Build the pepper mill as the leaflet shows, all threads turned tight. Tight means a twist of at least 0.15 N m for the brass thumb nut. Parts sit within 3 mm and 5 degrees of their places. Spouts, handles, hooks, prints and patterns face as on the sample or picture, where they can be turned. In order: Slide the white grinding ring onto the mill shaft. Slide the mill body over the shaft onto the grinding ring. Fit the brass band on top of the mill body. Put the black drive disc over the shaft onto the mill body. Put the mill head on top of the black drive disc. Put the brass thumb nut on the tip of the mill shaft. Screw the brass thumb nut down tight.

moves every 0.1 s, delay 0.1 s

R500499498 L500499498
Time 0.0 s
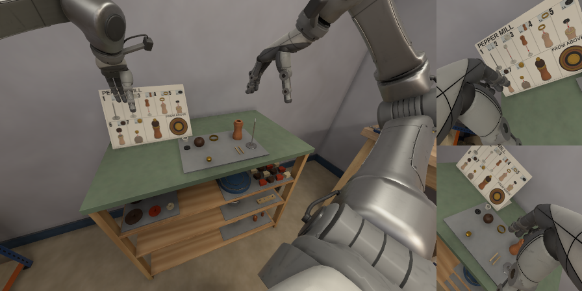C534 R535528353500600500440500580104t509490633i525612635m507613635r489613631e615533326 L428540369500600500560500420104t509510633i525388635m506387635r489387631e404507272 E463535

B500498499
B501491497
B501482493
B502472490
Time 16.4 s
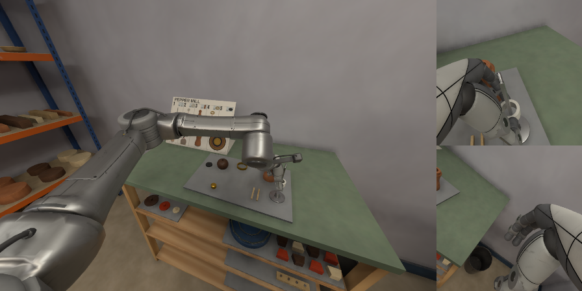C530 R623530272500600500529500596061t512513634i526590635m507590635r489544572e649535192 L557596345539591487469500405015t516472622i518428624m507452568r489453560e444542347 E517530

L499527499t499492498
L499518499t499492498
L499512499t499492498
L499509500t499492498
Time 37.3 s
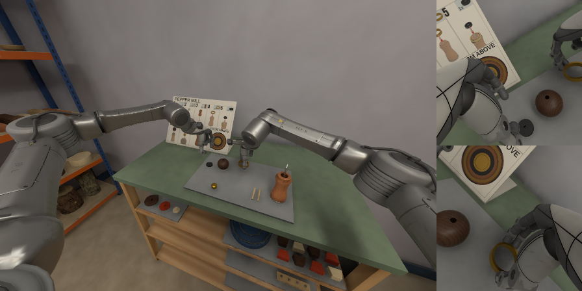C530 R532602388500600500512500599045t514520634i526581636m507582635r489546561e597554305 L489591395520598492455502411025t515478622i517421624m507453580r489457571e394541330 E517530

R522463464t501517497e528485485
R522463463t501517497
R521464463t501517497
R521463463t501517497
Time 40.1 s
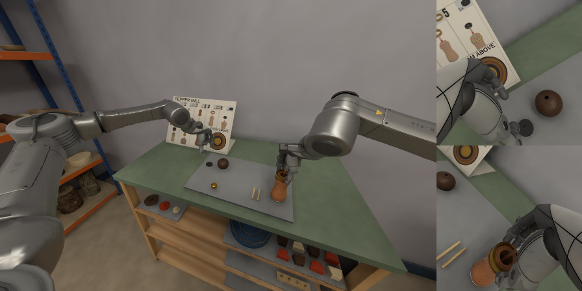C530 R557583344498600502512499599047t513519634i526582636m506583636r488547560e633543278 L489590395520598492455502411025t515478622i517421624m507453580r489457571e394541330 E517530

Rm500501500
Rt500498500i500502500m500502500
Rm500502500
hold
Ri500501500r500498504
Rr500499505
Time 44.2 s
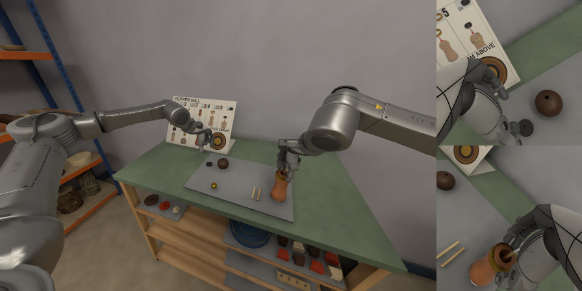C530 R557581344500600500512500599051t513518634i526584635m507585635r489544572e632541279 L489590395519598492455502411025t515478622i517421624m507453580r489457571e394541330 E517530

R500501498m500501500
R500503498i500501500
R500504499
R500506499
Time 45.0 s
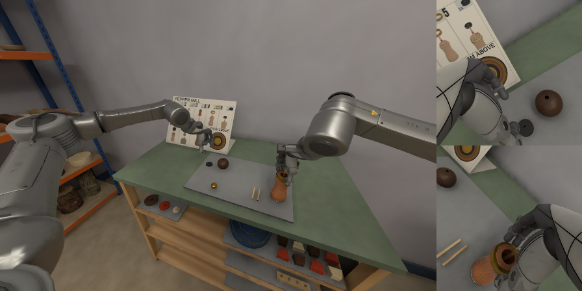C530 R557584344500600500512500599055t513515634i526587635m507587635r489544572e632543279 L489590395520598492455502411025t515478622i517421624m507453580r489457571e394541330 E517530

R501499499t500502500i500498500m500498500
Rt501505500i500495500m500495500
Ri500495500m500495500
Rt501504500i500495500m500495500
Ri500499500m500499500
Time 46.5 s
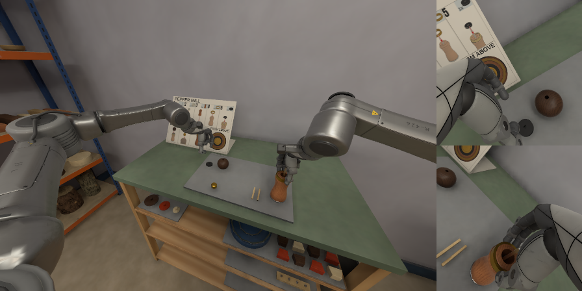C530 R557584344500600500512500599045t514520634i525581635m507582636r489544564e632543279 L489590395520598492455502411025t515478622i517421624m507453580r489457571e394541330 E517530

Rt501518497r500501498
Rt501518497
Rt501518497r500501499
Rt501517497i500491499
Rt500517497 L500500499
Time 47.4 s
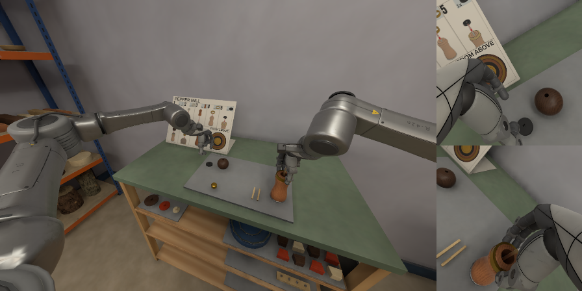C530 R557584344500600500512500599045t513520634i526581636m507582636r489546560e632543279 L489593395520598492455502411025t515478622i517421624m507453580r489457571e394542330 E517530

L500528499
R500497498i500501500m500501500 L500520498
R502489498501500500500t500500499i500501500m500501500 L500511498
R506482497501500502500t500499500i500502500m500502500
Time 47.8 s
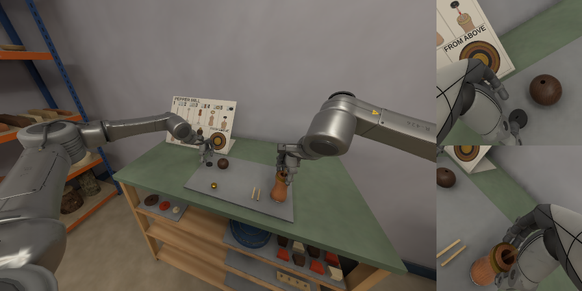C530 R557584344500600500512500599049t513518634i526582636m507583636r489546560e632542279 L489604395519598492455502411025t515478622i517421624m507453580r489457571e394547331 E517530

R519489494501501507500t499496500i500505500m500504500r500499502
R533503490502501513500m500503499r500498505
R544513488502501518500t500498500i500502500r500499506
R548517487502502519500r500499506
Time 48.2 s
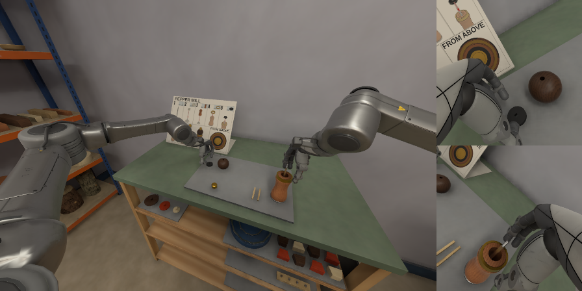C530 R564580343491600502513499599056t513515634i526587636m507587636r489545563e639543270 L490605395520598492455502411025t515478622i517421624m507453580r489457571e395547331 E517530

R548518487503502519500r500499506
R545518488503502518500
R538515490503502516500
R528511492502501512500r500500501
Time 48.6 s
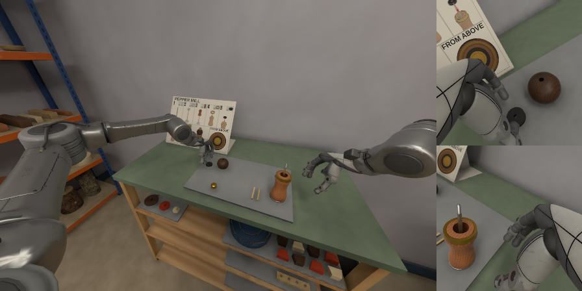C530 R581587338466594506515499599056t513515634i526587636m507587635r489544570e651553244 L489605395519598492455502411025t515478622i517421624m507453580r489457571e394547331 E517530

R514506495501501506500m500499500
R504502498
hold
hold
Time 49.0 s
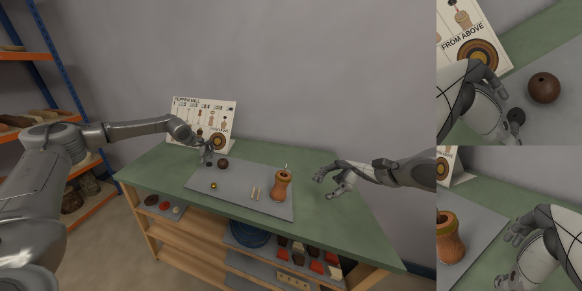C530 R589590336456589508517499599056t513515634i526587636m507587635r489544571e653555234 L489605395519598492455502411025t515478622i517421624m507453580r489457571e394547331 E517530

hold
hold
L499499499
hold
R498499499 L499499500
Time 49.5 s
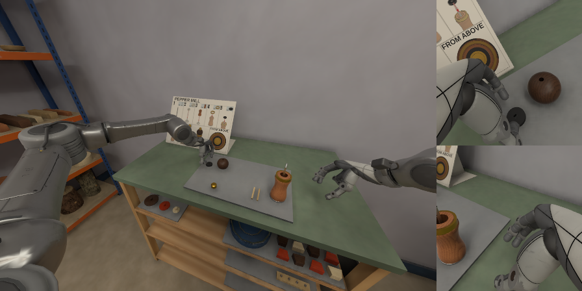C530 R589590336456589508517499599056t513515634i526587636m507586635r489544571e654555234 L489605395519598492455502411025t515478622i517421624m507453580r489457571e394547331 E517530

hold
hold
hold
R500499499 L500504498
L500510498499499500500
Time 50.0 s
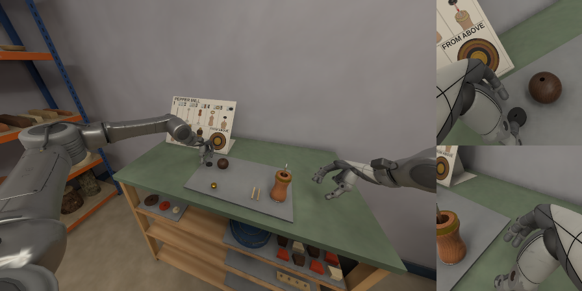C530 R588590336456589508517499599056t513515634i526587636m507586635r489544571e653555234 L489605396519598492455502411025t515478622i517421624m507453580r489457571e394547331 E517530

L499513498
L499511499
L500506499
L500502499
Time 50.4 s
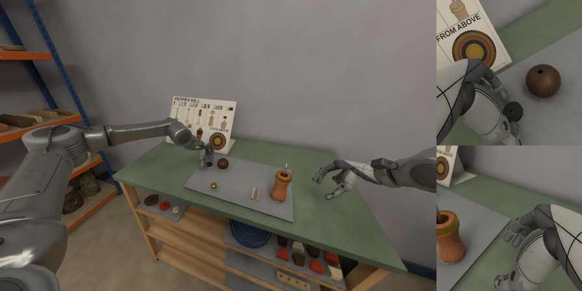C530 R588590336456589508517499599056t513515634i526587636m507586635r489544571e654555234 L489610395519598491455501410025t515478622i517421624m507453580r489457571e394549331 E517530

hold
Lt500499500i500502500
Lt501495500i501506500
Lt501492500i501509500
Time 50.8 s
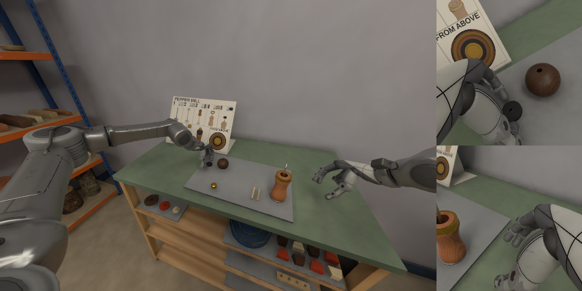C530 R588590336456589508517499599056t513515634i526587636m507586635r489544571e654555234 L489611395519598492455501410023t515477622i517422624m507453580r489457571e394550332 E517530

Lt502490500i501505500
Lt501495500i501505500
Lt500500499i500502500
Lt500498499i500505498m500500499r500500499
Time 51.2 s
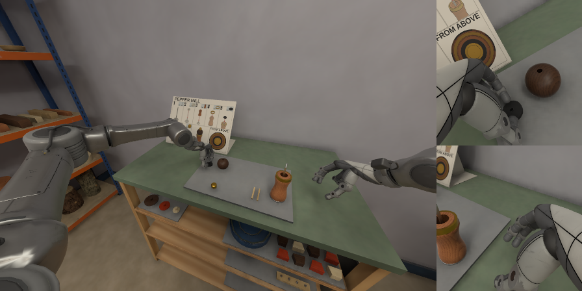C530 R588590336456589508517499599056t513515634i526587636m507586635r489544571e654555234 L489610395519598492455501410013t516470623i518429624m507453580r489457571e394550332 E517530

Lt500494498i501507497m500500496r500500497
Lt500492498i501507497
Lt501491498i502508497m500500496r500500497
Lt501491498m500500497r500500497
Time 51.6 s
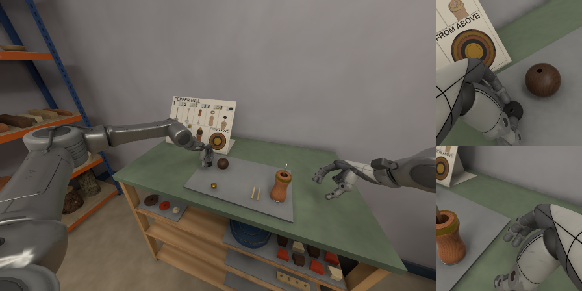C530 R588590336456589508517499599056t513515634i526587636m507586635r489544571e654555234 L489610395519598492455501410013t516471622i518429624m507453576r489457569e394550332 E517530

Lt501492498i501507497m500500497r500500497
Lt500495499i500504499m500500497r500500497
Lt500496499m500500497r500499497
L500497499m500499498
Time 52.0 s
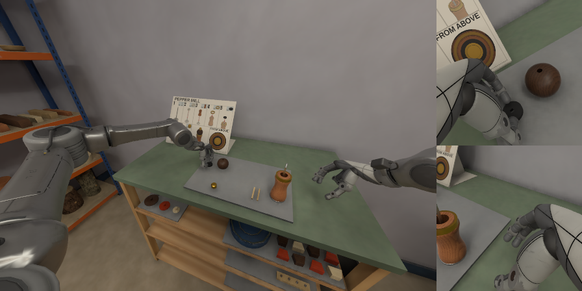C530 R588590336456589508517499599056t513515634i526587636m507586635r489544571e654555234 L489610395519598492455501410013t516471622i518429624m507453572r489456565e394550332 E517530

L500488499r500499499
L501475498500501500500m500500501r500499500
L505462495500502500500
L511456490500503500500e506480502
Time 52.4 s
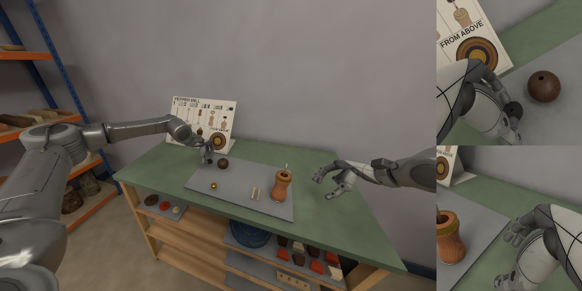C530 R588590336456589508517499599056t513515634i526587636m507586635r489544571e654555234 L490604395519598492455501411014t516471622i518429624m507453572r489455563e394548331 E517530

Re500505502 L521457484500505500500
L530462477500507500500
L538471472500509500500
L542477469500511500500t501495499
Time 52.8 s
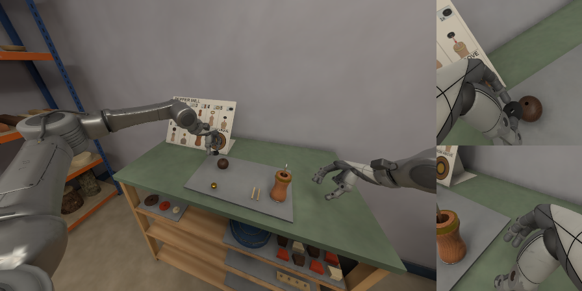C530 R588591336456589508517499599056t513515634i526587636m507586635r489544571e654556234 L499588388519598490448501415014t516471622i518429624m507453572r489455563e397541332 E517530

L543482467500511500500i501505498m500499499
L544483467500511500500m500499498r500500499
L544483467500511500500e531492513
L544484467500511500500t500496499i500504499e531492512
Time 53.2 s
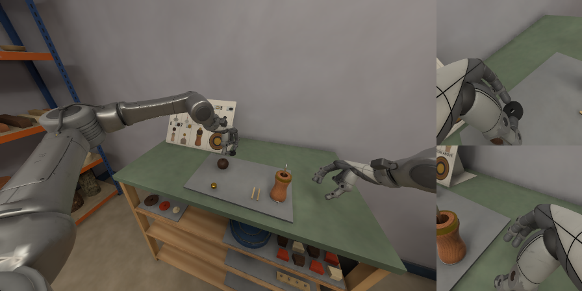C530 R588590336456589508517499599056t513515634i526587636m507586635r489544571e653556234 L517581375517598488435501424014t516471623i518429624m507452571r489455563e407537337 E517530

L544483467500511499500m500500501r500500501e535493512
L544484467500511499500
L543484467500511499500i501504498
L543484467500511500500
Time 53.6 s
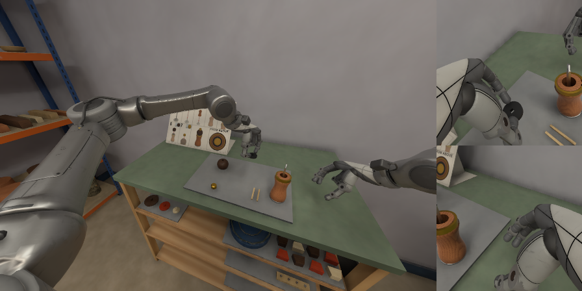C530 R588591336456589508517499599056t513515634i526587636m507586635r489544571e653556234 L535575361515598486424502435014t516471623i518429624m507452571r489455563e420534342 E517530

L543484467500511500500
L541486468500510499500
L533491474500508499500
L523497482500506499500
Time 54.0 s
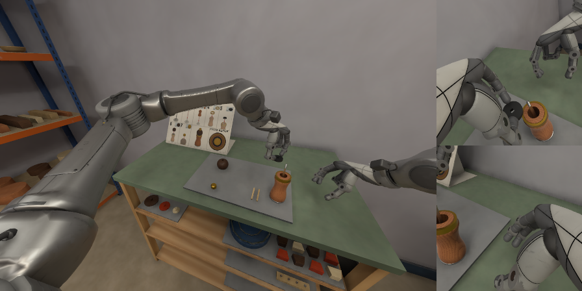C530 R588591336456589508517499599056t513515634i526587636m507586635r489544571e653556234 L552569348512598483415502447014t516471623i518429624m507452571r489455564e436532344 E517530

L511500490
hold
L498499499
hold
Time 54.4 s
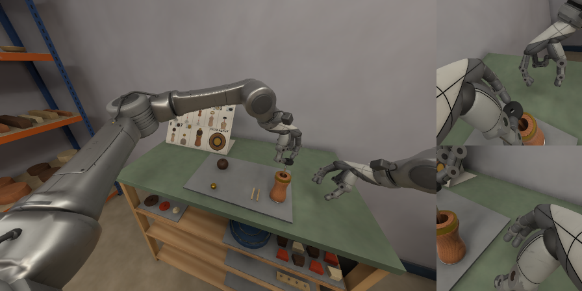C530 R588591336456589508517499599056t513515634i526587636m507586635r489544571e653556234 L557569345512598483413502450014t516471623i518429624m507452571r489455564e443532345 E517530

hold
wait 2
L498499500
hold
hold
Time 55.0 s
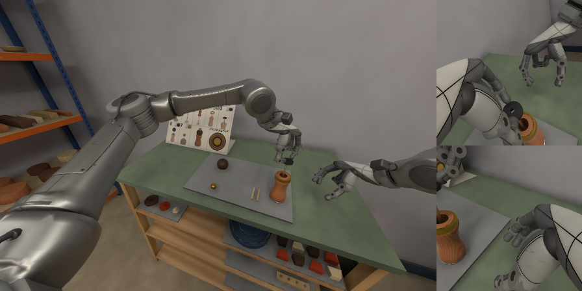C530 R588591336456589508517499599056t513515634i526587636m507586635r489544571e653556234 L557569345512598483413502450014t516471623i518429624m507452571r489455564e443532345 E517530

L498500499
hold
L498501499500501500500
L498504500500502500500
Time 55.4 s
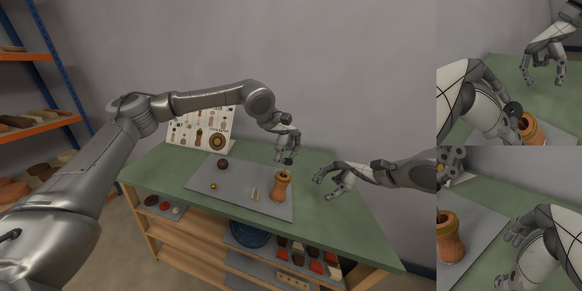C530 R588591336456589508517499599056t513515634i526587636m507586635r489544571e653556234 L557569345512598483413502450014t516471623i518429624m507452571r489455564e442532345 E517530

L498508500500502500500
L499511499
L499512499
L499512499
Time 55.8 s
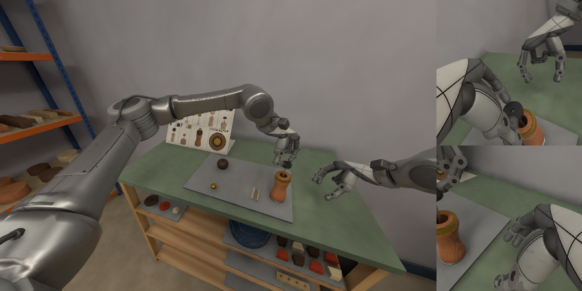C530 R588591336456589508517499599056t513515634i526587636m507586635r489544571e653556234 L557573345512598483412502452014t516471622i518429624m507452571r489455564e442534345 E517530

L499513499
L499517499e500507501
L498519499
L498517499
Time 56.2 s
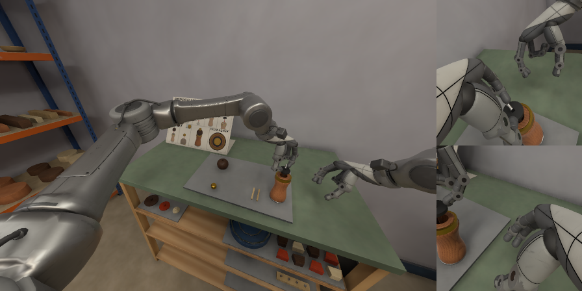C530 R588591336456589508517499599056t513515634i526587636m507586635r489544571e653556234 L557579345512598483412502452014t516471622i518429624m507452571r489455564e442536346 E517530

L498511499
hold
L499500499
Lt501495499
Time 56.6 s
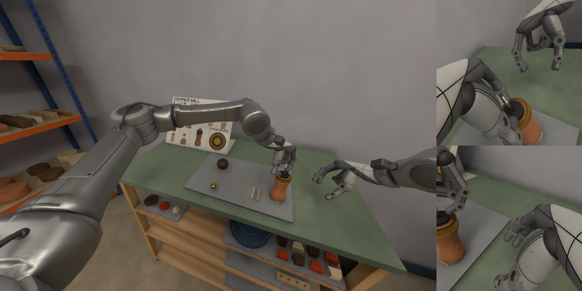C530 R588591336456589508517499599056t513515634i526587636m507586635r489544571e653556234 L557583345512598483412502452014t516470622i518429624m507452571r489455564e442539346 E517530

Lt501496499m500501501
Lm500501500
Lt500498499i500502499
Lt500501500i500501500m500499499
Li500499500m500499500
Lt500501500
Lt500502500i500498500
Li500498500
Lt499505500i499494500
Lt499506500i499493500m500501504r500501504
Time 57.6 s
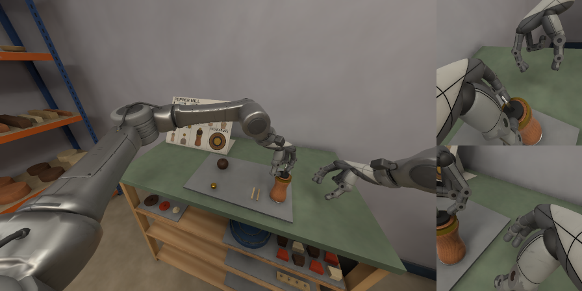C530 R588591336456589508517499599056t513515634i526587636m507586635r489544571e653556234 L557583345512598483412502452017t516473622i518427624m507452571r489455564e442539346 E517530

Lm500501506r500501505
Lm500500506r500501505
Lm500500504r500501504
Lm500500503
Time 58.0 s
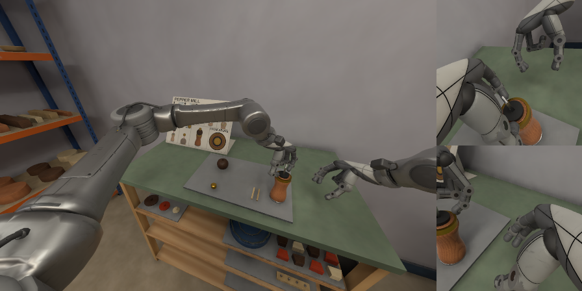C530 R588591336456589508517499599056t513515634i526587636m507586635r489544571e653556234 L557583345512598483412502452025t515478622i517421624m507453578r489456569e442539346 E517530

hold
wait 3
L498495500
L496487503
L495490504
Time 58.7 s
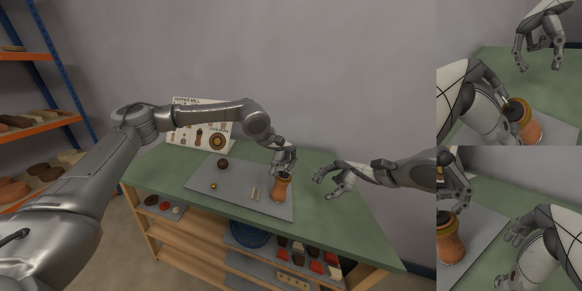C530 R588591336456589508517499599056t513515634i526587636m507586635r489544571e653556234 L557583345512598483412502452025t515478622i517421624m507453580r489457571e442538346 E517530

L495505504
L496514503
L498510501
hold
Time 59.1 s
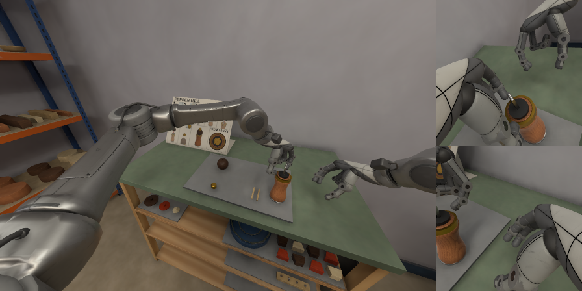C530 R588591336456589508517499599056t513515634i526587636m507586635r489544571e653556234 L555583347512598483412502452025t515478622i517421624m507453580r489457571e440539346 E517530

hold
hold
Lt500500501i500499502m500500501
Lt499505506i501491508m499499512
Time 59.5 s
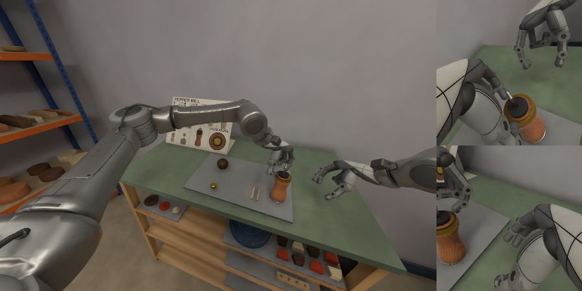C530 R588591336456589508517499599056t513515634i526587636m507586635r489544571e653556234 L555584347512598483412502452026t515478622i517421624m507453580r489457571e440540346 E517530

Lt496516512i502479512m498487536
Lt495526510i505473508m499455550
Lt496524504i506482503m501440539
Li506493500m502456515
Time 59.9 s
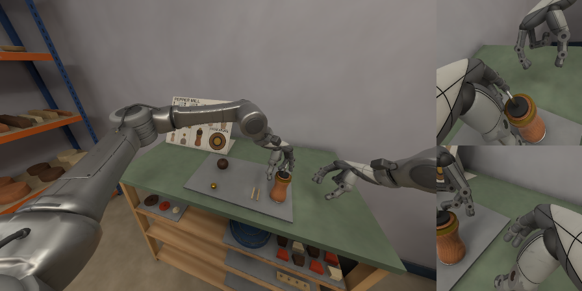C530 R588591336456589508517499599056t513515634i526587636m507586635r489544571e653556234 L555584347512598483412502452072t510500635i520393636m505429625r489457571e440540346 E517530

Lt499507498i504496499m501466507
Lm501478500
Lm500487499
Lm500498500
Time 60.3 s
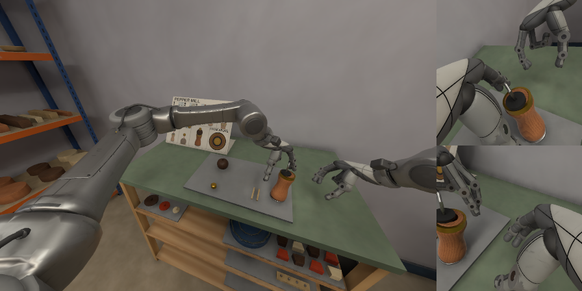C530 R588591336456589508517499599056t513515634i526587636m507586635r489544571e653556234 L555585347512598483412502452104t509510633i525388635m507383635r489457571e440540346 E517530

R498498498500500500500 Lm500506501
hold
hold
L491501507501498501500t501496501i500504501m500503500
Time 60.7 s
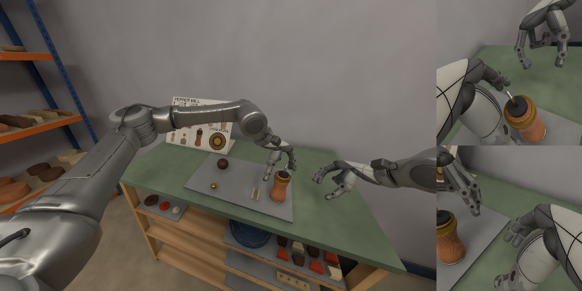C530 R588591336456589508517499599056t513515634i526587636m507586635r489544571e653556234 L555584347512598483412502452104t509510633i526387635m507386635r489457571e440540346 E517530

L480502516502497501500t501492501i500508501m500506500
L468503526503494502500t502490500i500510500m500509500
L462504532503493502500t502490500i500510500m500510500
L459505535504492503500t502490500i500509500m500511500
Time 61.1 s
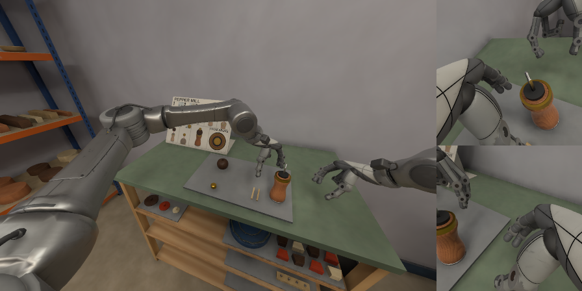C530 R588591336456589508517500599056t513515634i526587636m507586635r489544571e653556234 L546586355510599486415502447088t510501634i525398635m507394635r489457571e434540346 E517530

L458506536504492503500t501495500i500505500m500511500
L457506536504492504500t501496500i500504500m500505500
L457506536504492504500t501496500i500504500m500505500
L458506536504491504500t500496500i500501500m500501500e478497493
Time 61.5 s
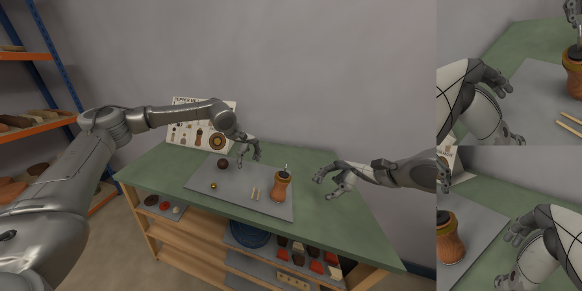C530 R588591336456589508517500599056t513515634i526587636m507586635r489544571e653556234 L530588371507599492422501438072t511493634i525405636m507405635r489457571e422540343 E517530

L459506535504491504500t500492500i500503500m500504500r500500498
L460507534504492504500t500499500i500499500m500501500r500500501
L462509532503493504500i500502500m500501500r500500501
L471512525502495503500i500501500
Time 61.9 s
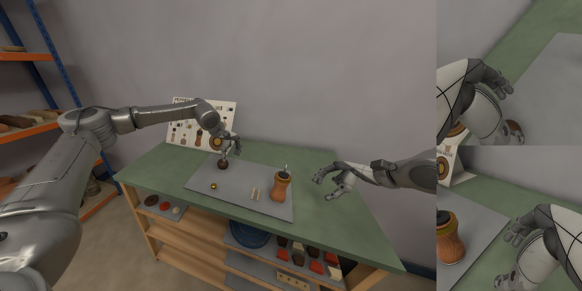C530 R588591336456589508517500599056t513515634i526587636m507586635r489544571e653557234 L513592386503600498430500429064t512488634i525407636m507408635r489457571e413540340 E517530

L481514516502496502500
L491510507
hold
L499499499
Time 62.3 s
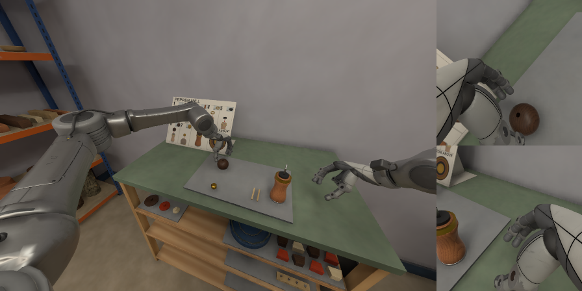C530 R588591336456589508517500599056t513515634i526587636m507586635r489544571e653557234 L506597392500600500433500426065t512490634i525408636m507408635r489457571e409542339 E517530

hold
L499500499
L500506499
L501513498
L501517498
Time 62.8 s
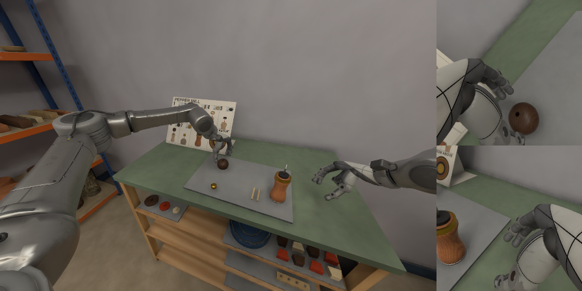C530 R588591336456589508517500599056t513515634i526587636m507586635r489544571e653557234 L506598392500600500433500426065t512490634i525408636m507408635r489457571e409542339 E517530

L500517498
L500515499
L499513499
L499508499
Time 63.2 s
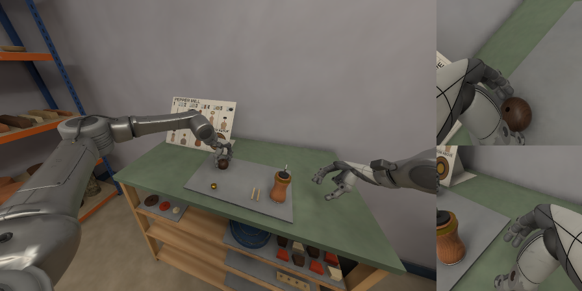C530 R588591336456589508517500599056t513515634i526587636m507586635r489544571e653557234 L507605392500600500433500426065t512490634i525408636m507408635r489457571e410545339 E517530

hold
hold
Lt500498500i500501500m500502500
L500499499t501495500i500505500m500505500
Lt501495500i500508500m500508500
